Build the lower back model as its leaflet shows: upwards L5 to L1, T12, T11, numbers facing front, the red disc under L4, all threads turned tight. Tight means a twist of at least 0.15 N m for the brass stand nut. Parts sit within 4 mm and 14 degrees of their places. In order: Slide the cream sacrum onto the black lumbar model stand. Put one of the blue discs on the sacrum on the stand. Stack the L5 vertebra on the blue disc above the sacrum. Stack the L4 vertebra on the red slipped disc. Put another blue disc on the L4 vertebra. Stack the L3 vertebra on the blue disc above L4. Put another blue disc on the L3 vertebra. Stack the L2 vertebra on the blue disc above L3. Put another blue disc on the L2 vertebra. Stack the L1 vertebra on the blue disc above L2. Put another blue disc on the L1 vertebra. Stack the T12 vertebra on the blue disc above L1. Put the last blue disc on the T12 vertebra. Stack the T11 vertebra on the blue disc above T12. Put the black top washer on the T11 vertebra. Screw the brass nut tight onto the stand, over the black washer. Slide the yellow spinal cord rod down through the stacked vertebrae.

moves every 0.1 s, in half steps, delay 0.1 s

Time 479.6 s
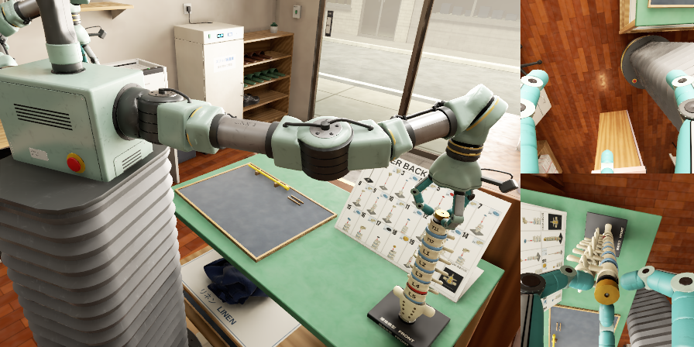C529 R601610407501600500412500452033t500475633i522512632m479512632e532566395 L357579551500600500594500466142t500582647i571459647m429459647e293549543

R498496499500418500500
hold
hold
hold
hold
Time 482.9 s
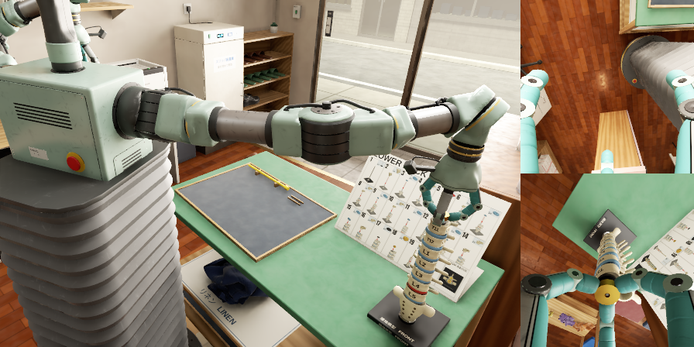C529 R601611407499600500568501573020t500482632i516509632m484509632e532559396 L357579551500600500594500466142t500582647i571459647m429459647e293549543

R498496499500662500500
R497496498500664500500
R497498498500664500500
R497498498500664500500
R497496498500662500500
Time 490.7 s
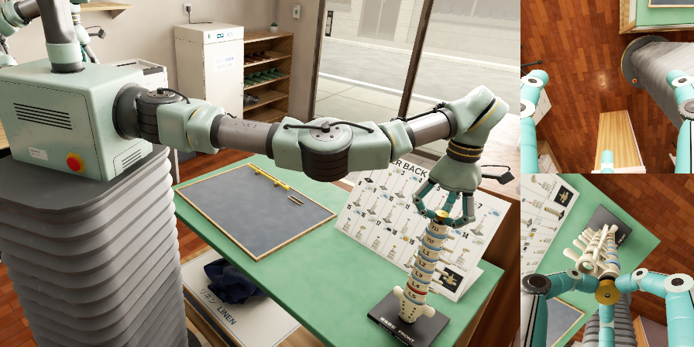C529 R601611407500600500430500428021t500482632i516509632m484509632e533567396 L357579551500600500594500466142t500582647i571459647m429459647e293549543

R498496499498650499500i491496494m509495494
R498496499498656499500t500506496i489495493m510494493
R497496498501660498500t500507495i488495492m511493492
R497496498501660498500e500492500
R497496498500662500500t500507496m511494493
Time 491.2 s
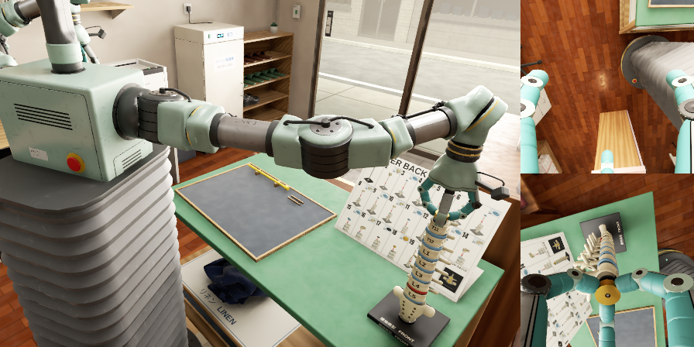C529 R601611407500600499401500514020t500482631i516509632m484509632e532565396 L357579551500600500594500466142t500582647i571459647m429459647e293549543

R497496498500662500500
R497496498500662500500
R497496498500660500500
R497496498500660500500
R496496500500660500500
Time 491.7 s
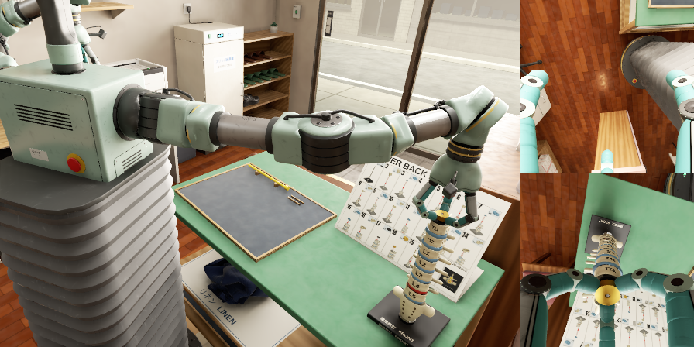C529 R601611407500600499464501593020t500482631i516509631m484509632e532563395 L357579551500600500594500466142t500582647i571459647m429459647e293549543

R496496500500662500500e501488503
R497496501500662500500
R497496501500662500500
R497496501500662500500
R496496500500660500500
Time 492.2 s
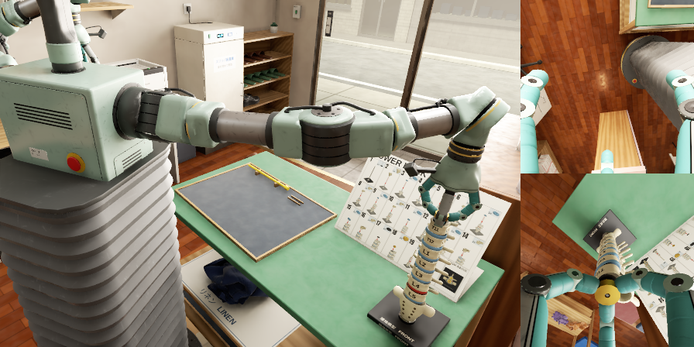C529 R601611407499600500563501577020t500482631i516509631m484508632e532560396 L357579551500600500594500466142t500582647i571459647m429459647e293549543

R498496499500660500500
R498496499500660500500
R498496499500662500500
R497496501500662500500
R498496499500662500500
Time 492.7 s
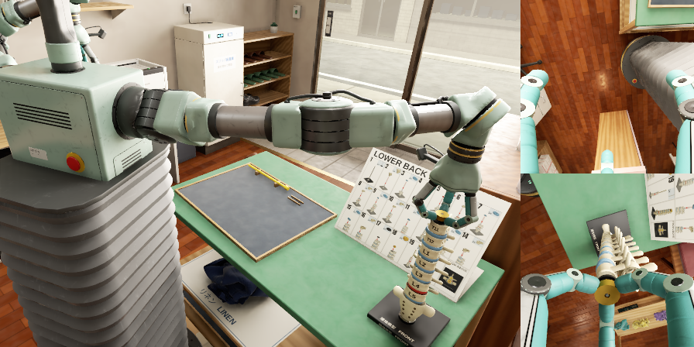C529 R601611407499600500599501483020t500482631i516509631m484508632e532555396 L356579551500600500594500466142t500582647i571459647m429459647e293549543

R498496499500660500500e495478504
R498496499498660499500
R498496499498660499500
R498496499498662499500
R498496499501658498500
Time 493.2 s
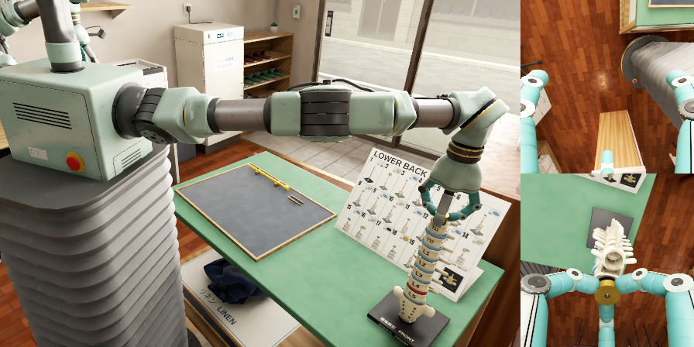C529 R601611407500600500534500406020t500482631i516509631m484508632e531550397 L356579551500600500594500466142t500582647i571459647m429459647e293549543

R498496499501652498500
R498496499501624498500
R497496498500582500500
hold
hold
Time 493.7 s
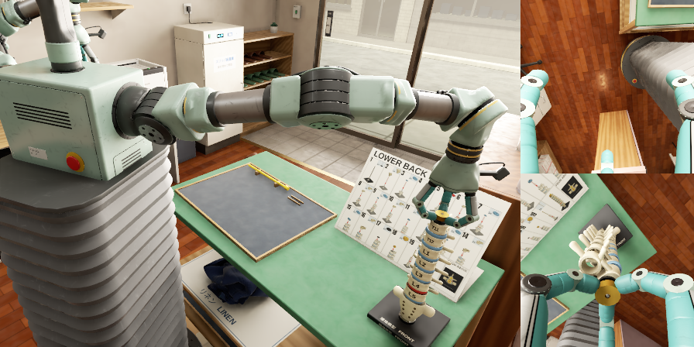C529 R601611407501600500446501416020t500482631i516509631m484509632e531545399 L357579551500600500594500466142t500582647i571459647m429459647e293549543

Rt500505497i491495495m509496495
Ri492496496m508496496
Rt500504497m508497496
Rt500502499i496498498m504498498
Rt500501500i499500500m501500500
Rt500499500i501501500m499500500
Rt500497500i502501500m498501500
Rt500496499i503502499m497502499
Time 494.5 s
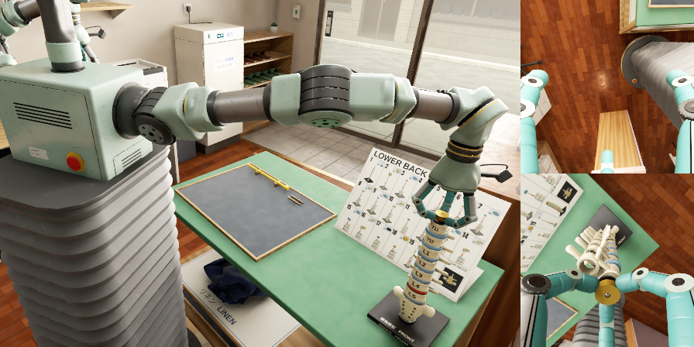C529 R601611407500600500441500420023t500481632i517509632m483509633e531544400 L357579551500600500594500466142t500582647i571459647m429459647e293549543

Rt500496499i503502499m497502499
hold
Rt500498501i502501501
R498496499500478500500i501501501m499501501
R498496499500440500500m499501501
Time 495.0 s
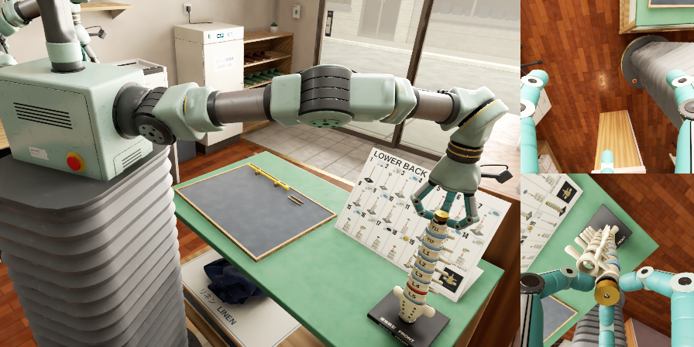C529 R601611407500600500441500419031t500476631i521512631m479511632e531545400 L357579551500600500594500466142t500582647i571459647m429459647e293549543

R498498499500398500500
R496498500501366498500
R496498500500350500500
R496496500500344500500
R497496498500340500500
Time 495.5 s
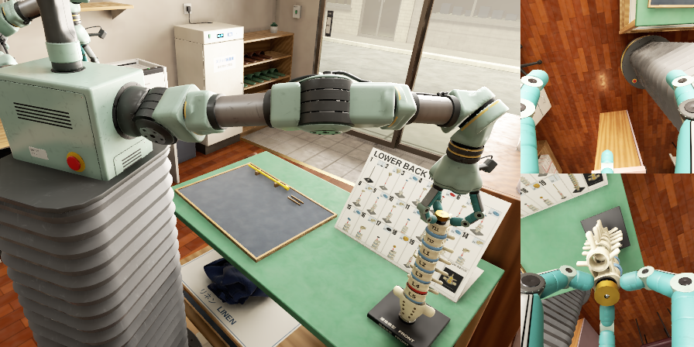C529 R601611407500600500497500400033t500475632i521512632m479512633e531548398 L357579551500600500594500466142t500582647i571459647m429459647e293549543

R498496499500340500500
R498498499500340500500
R497498501500340500500
R497496498500340500500
R497496498500338500500
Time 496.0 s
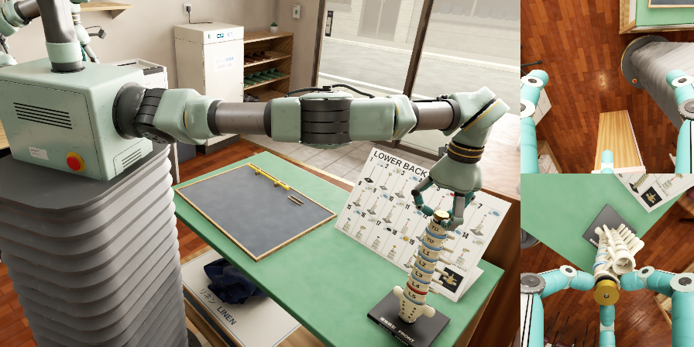C529 R601611407500600500585500448033t500475632i521512632m479512633e531554396 L357579551500600500594500466142t500582647i571459647m429459647e293549543

R497496498500338500500
R497496498500338500500
R496498500500340500500
R496498500500340500500e504528500
R496498500500340500500
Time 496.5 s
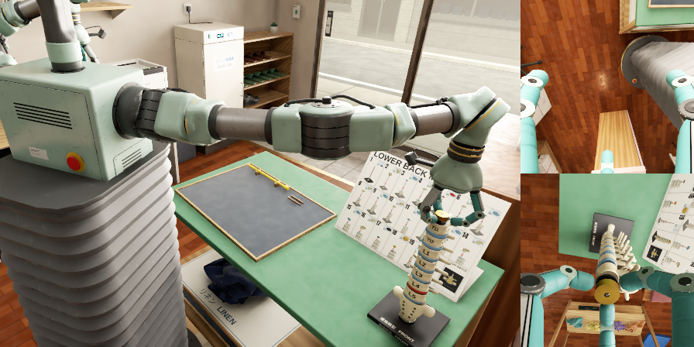C529 R601611407499600500587501549033t500475632i521512632m479512633e532558396 L357579551500600500594500466142t500582647i571459647m429459647e293549543

R498496499500340500500
R498496499500340500500
R498496499500338500500
R496496500500338500500
R496496500500338500500
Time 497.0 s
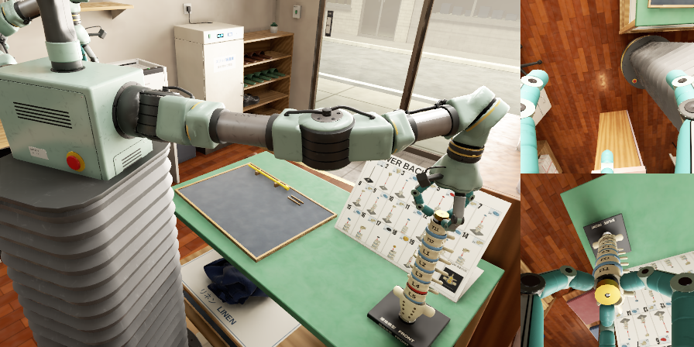C529 R601611407499600499500501600033t500475632i521512632m479512633e532562396 L357579551500600500594500466142t500582647i571459647m429459647e293549543

R496496500501340498500
R497498498501340498500e504520500
R497496498501340498500
R497496498500338500500
R497496498498338499500
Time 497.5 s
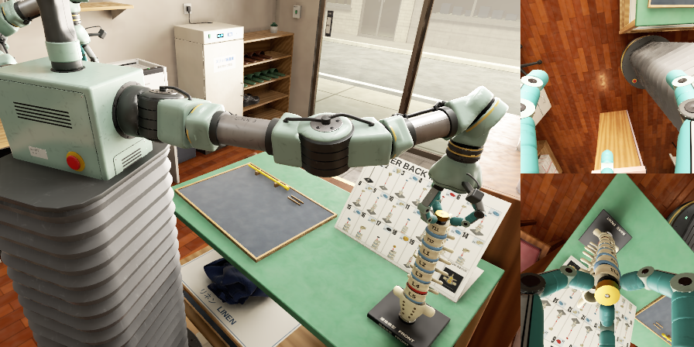C529 R601611407500600500413500549033t500475632i521512632m479512633e532565395 L357579551500600500594500466142t500582647i571459647m429459647e293549543

R498496499500338500500
R497498498500342500500
R497496498500350500500
R497496498500376500500
R497496498501420498500
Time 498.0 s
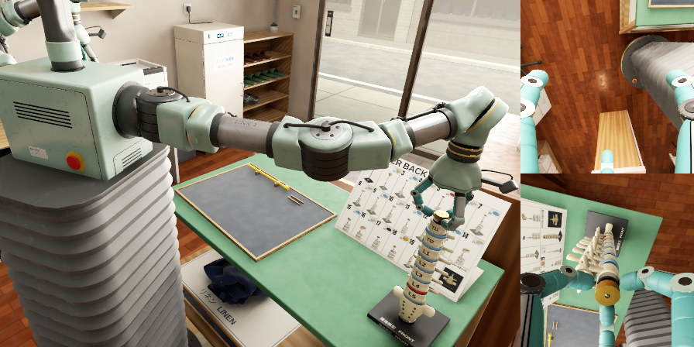C529 R601611407500600500414500449033t500475632i521512632m479512633e533567396 L357579552500600500594500466142t500582647i571459647m429459647e293549543

hold
hold
R497496501500496500500
hold
hold
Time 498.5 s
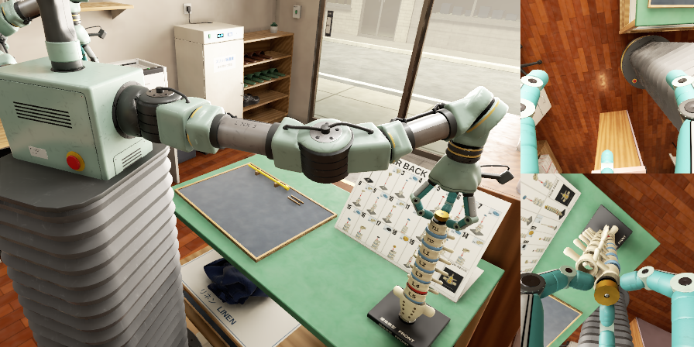C529 R601611407501600500436501423033t500475632i521512632m479512633e532567395 L357579551500600500594500466142t500582647i571459647m429459647e293549543

hold
Rt500505500i496498500m504498500
hold
Rt500505500i496498500m504498500
Rt500503500i496498500m504498500
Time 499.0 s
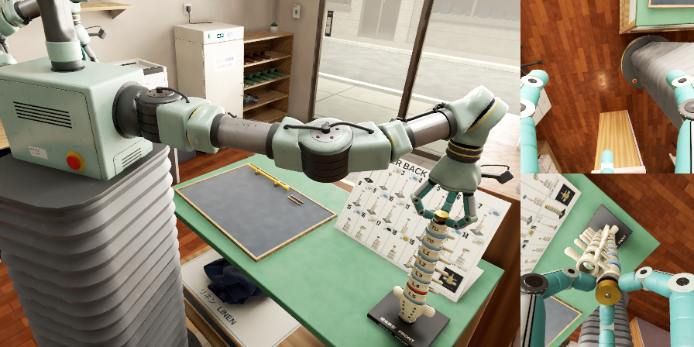C529 R601611407500600500437500423027t500479632i519511632m481511633e533567396 L357579551500600500594500466142t500582647i571459647m429459647e293549543

Rt500503500i496498500m504497500
R497498498t500500499i498499498m503499498
Rt500503497i494496495m507496495
Rt500507495i489493492m511494491
R497496498500522500500m512493491e504506505
R497496498500560500500i489494493m511494493
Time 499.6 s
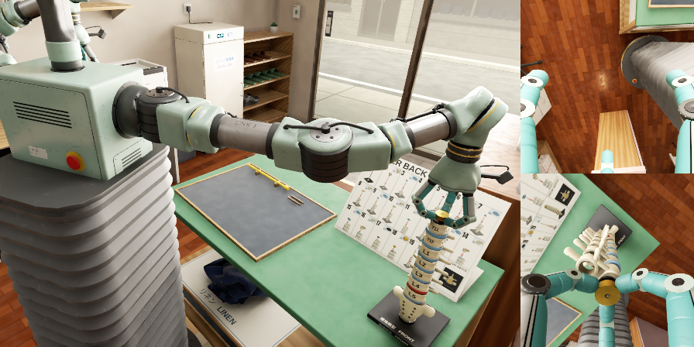C529 R601611407500600500437500423021t500481631i516509631m484509632e533567396 L357579551500600500594500466142t500582647i571459647m429459647e293549543

R498494499500602500500
R498494499500632500500
R498496499500650500500
R497496498500658500500
R497496498500660500500
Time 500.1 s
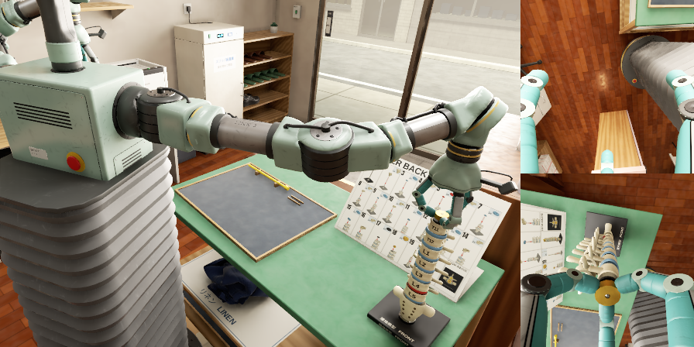C529 R601611407500600500404500472020t500482631i516509631m484509632e533567396 L357579551500600500594500466142t500582647i571459647m429459647e293549543

R497496498500660500500
R497496498500660500500e501490503
R497496498500662500500
R497496498500662500500
R497496498500662500500
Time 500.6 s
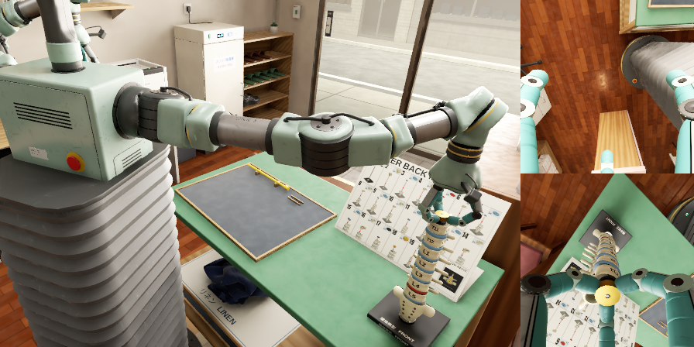C529 R601611407500600500428500570020t500482631i516509631m484509632e532564395 L357579551500600500594500466142t500582647i571459647m429459647e293549543

R496496500500662500500
R497496501500662500500
R497496501500660500500e501488506
R498496499500660500500
R497496498500660500500
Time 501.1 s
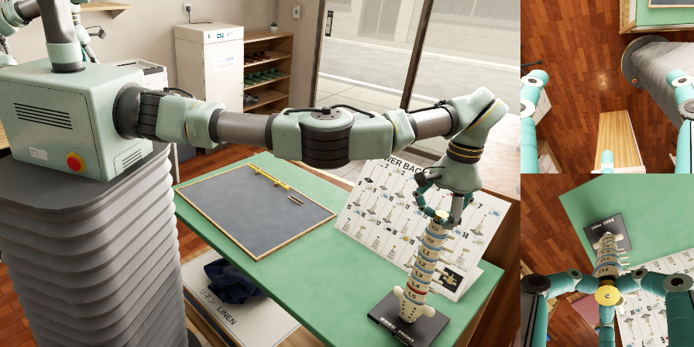C529 R601611407499600499526501597020t500482631i516509631m484508631e532561395 L357579551500600500594500466142t500582647i571459647m429459647e293549543

R497496498500662500500
R496496500500662500500
R496496500500662500500
R497496501500660500500
R497496501500660500500e499482506
